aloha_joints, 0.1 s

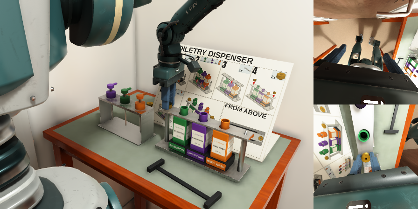R joints 52 120 -94 127 -98 48 166, 164 -489 904, 0 0 -100, -39 92 0, 24. L joints 167 9 -138 129 -20 49 -126, 279 74 1136, 0 0 -100, 0 -100 0, 110. Torso joints 453. Base. Camera -427 11 1257, 72 -56 -42, -61 -79 1
[2.917, 0.158, -2.404, 2.247, -0.355, 0.862, -2.193, 1.00, 0.900, 2.096, -1.647, 2.220, -1.719, 0.845, 2.904, 0.22, 0.453, 0.000, 0.000, 0.000]

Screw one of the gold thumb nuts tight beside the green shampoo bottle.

[2.917, 0.159, -2.403, 2.247, -0.355, 0.862, -2.193, 1.00, 0.901, 2.096, -1.647, 2.220, -1.719, 0.845, 2.921, 0.33, 0.453, 0.000, 0.000, 0.000]
